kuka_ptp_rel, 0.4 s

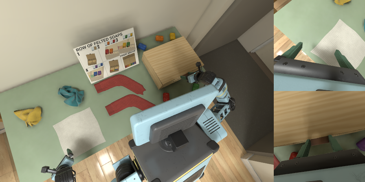R joints 28 67 31 137 72 -100 34, 413 -428 950, 51 -1 -86, -2 -100 0, 60. L joints 143 123 -92 139 -107 88 -136, 307 545 937, 44 25 -86, 50 -86 0, 110. Torso joints 338. Base. Camera 264 180 1868, 22 -23 -95, -48 -87 10

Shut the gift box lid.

R: PTP_REL {A1 -1.02, A2 -0.90, A3 -0.04, A4 0.02, A5 -0.95, A6 0.06, A7 -0.60}
R: GRIP(57.3)
L: PTP_REL {A1 0.00, A2 -0.04, A3 0.04, A4 0.06, A5 0.01, A6 0.06, A7 0.08}
